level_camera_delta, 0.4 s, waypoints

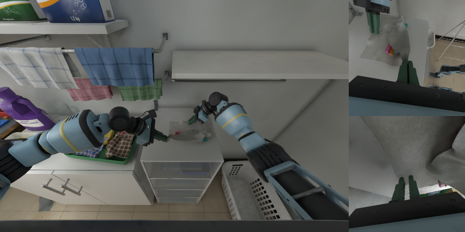R 96 499 486, -56 82 10, -17 0 -99, 11. L -46 431 316, 69 72 13, 3 15 -99, 2. Base. Head 0 43. Camera 1397, 0 68 73, 100 0 0

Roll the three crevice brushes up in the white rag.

R504482483500517502514 L500500500500500500501 B500500500 E499500
